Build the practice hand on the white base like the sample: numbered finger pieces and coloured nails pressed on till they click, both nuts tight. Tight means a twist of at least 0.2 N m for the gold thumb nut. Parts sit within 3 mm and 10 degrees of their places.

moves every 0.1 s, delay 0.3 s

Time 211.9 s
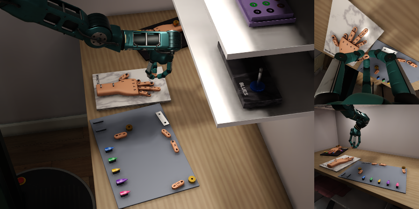C546 R502810590484599504524508403014t500484652i512507652m486508652e454733558

R500501500i498498499m506494497
R500506500i498497499m506494497e500506500
R500513500i498497499m506494497e499515500
R500520500i497497498m506494496e500520500
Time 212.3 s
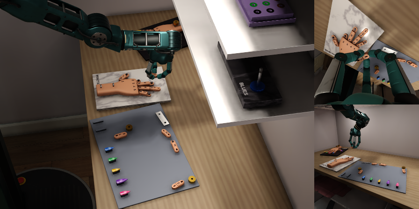C546 R502810590484599504524508403015t500484652i512507652m486508652e454733558

R500525500i497497498m506494496e502518500
R500526500i498497498m506494496e504516501
R501523500i498498499m506494497e503516500
R501521500i498498499m506494497e501519500
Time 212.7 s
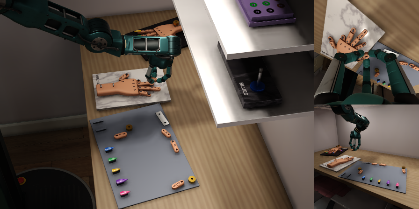C546 R502817590484599504524508403014t500484652i512507652m486508653e454738558

R500521500i498497499m506494497e500522500
R500521500i497497499m506494497e499523500
R500519500i497497499m506494497e497525499
R500514500i497497498m506494496e495528499
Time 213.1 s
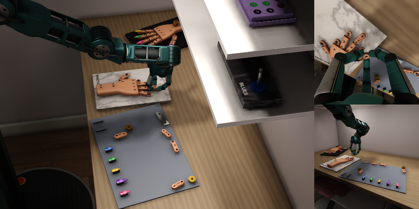C546 R502828590484599504524508403015t500484652i513507652m486508653e456748558

R500507500i498497499m506494496
Ri498497499m506494496
Ri498498499m506494497
Ri498497498m506494496
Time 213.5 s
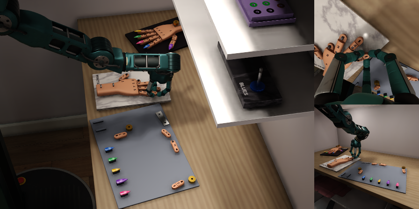C546 R502835590484599504524508403014t500484652i512507653m486508653e455757558

Ri497497498m506494496
Ri498497498m506494496
R500500500500500499500i498497499m506494497
R499499500500500497500i498497499m506494497
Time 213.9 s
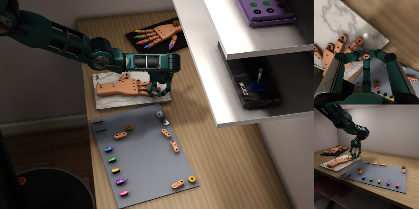C546 R502834590484599504524508403014t500484652i512507652m486508652e455757558

R499499501i498497499m506494497
R499500501499499498500i498497499m506494497
R500500501499499498500i498497499m506494497
R500500501499500498500i498497499m506494497
